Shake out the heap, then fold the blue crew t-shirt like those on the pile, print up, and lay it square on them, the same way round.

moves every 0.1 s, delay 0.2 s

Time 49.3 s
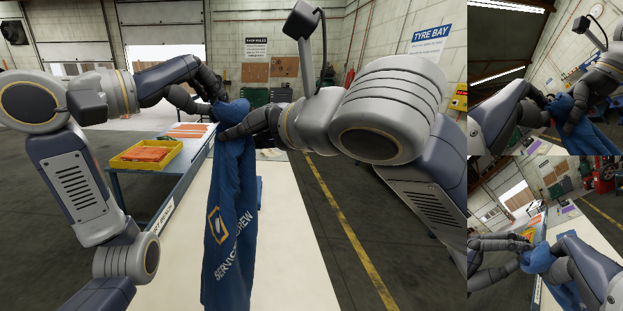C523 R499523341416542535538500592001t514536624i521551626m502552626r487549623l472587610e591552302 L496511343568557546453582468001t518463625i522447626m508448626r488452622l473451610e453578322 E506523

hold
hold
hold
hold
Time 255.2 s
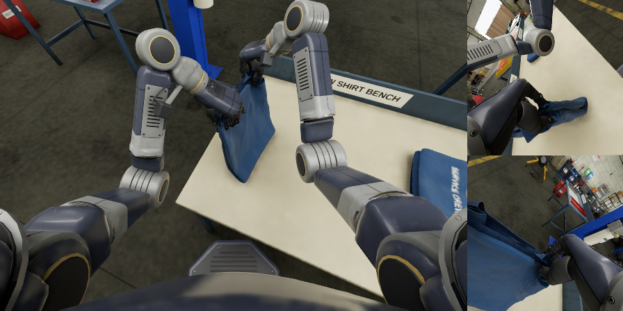C560 R516604385503599510418497558005t519538624i521559627m505556626r487551623l473551609e552601310 L498605340504599514402502519005t514471624i521453625m508451625r488452622l472412610e449613300 E500560

R500474510502500502500 L500473510502499501500e494477520
R498475513502500502500 L498475513502500502500e489474520
R497475515502500502500 L496476515502500502500e483471519
R495476518502500502500 L495477518e480469517
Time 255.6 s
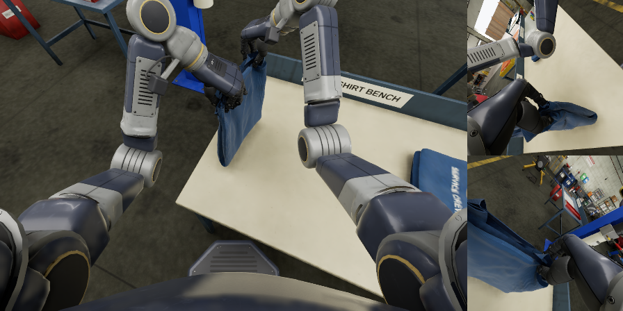C560 R517592390501599513418493557005t519538624i521559627m505556626r487551623l473551609e552594315 L498592345502598518402499519005t514471624i521453625m508451625r488452622l472412610e446603309 E500560

R494478519502500501500 L494478519502499501500e480468515
R495482516502500501500 L494482517e483472511
R497487512502500501500 L495487512501500501500e487479507
R499493506 L497493506e492488504
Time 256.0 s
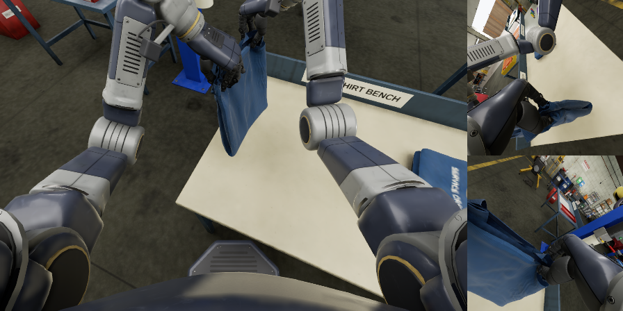C560 R515582398498599515418490557005t519538624i521559627m505556626r487551623l473551609e551582320 L496582353500598520402496518005t514471624i521453625m508451625r488452622l472412610e438589316 E500560

hold
hold
hold
hold
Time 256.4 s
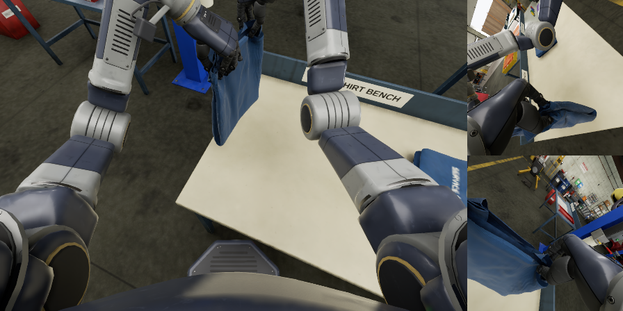C560 R514579402498599516418489557005t519538624i521559627m505556626r487551623l473551609e550578322 L494579357499598520402495518005t514471624i521453625m508451625r488452622l472412610e435583318 E500560

hold
hold
hold
hold
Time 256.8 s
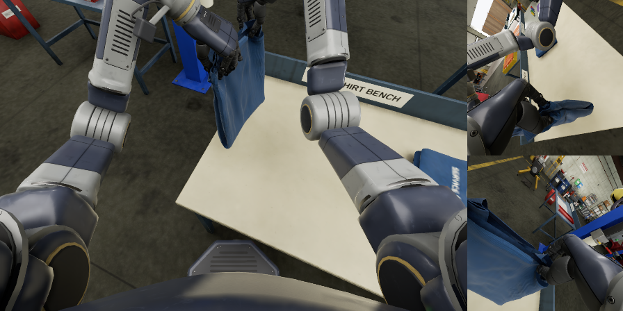C560 R514579402498599516418489557005t519538624i521559627m505556626r487551623l473551609e550578322 L494579357499598521402495518005t514471624i521453625m508451625r488452622l472412610e435583318 E500560

hold
hold
hold
hold
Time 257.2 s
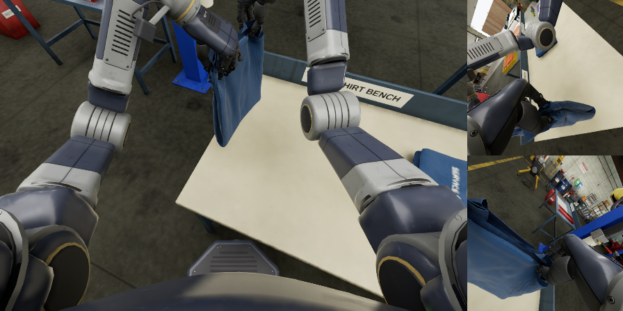C560 R514579402498599516418489557005t519538624i521559627m505556626r487551623l473551609e550578322 L494579357499598521402495518005t514471624i521453625m508451625r488452622l472412610e435583318 E500560

hold
hold
hold
hold
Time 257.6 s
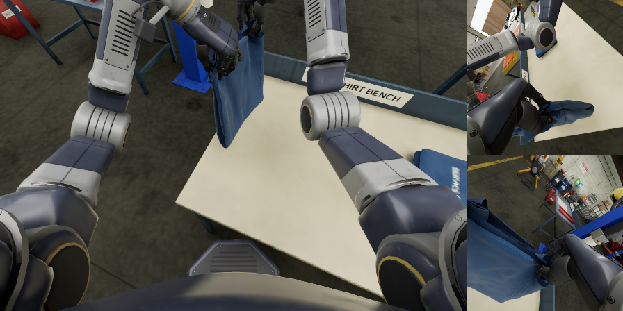C560 R514579402498599516418489557005t519538624i521559627m505556626r487551623l473551609e550578322 L494579357499598521402495518005t514471624i521453625m508451625r488452622l472412610e435583318 E500560

hold
hold
hold
hold
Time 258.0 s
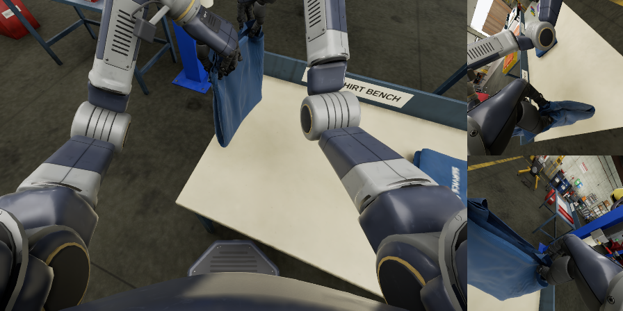C560 R514579402498599516418489557005t519538624i521559627m505556626r487551623l473551609e550578322 L494579357499598521402495518005t514471624i521453625m508451625r488452622l472412610e435583318 E500560

hold
hold
hold
hold
